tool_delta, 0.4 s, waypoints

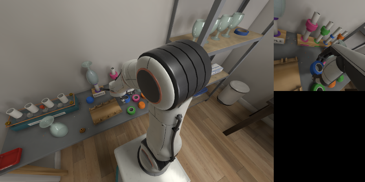R -89 681 509, 0 100 -1, 25 1 97, 58, tips 22 25 177, 33 104 178, 9 105 178, -14 61 79, -31 60 72. Base. Camera 763, 0 76 65, 100 0 0

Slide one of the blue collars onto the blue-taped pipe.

R497552365500500513486t501518497i499492499m500491498r500500500l501500500
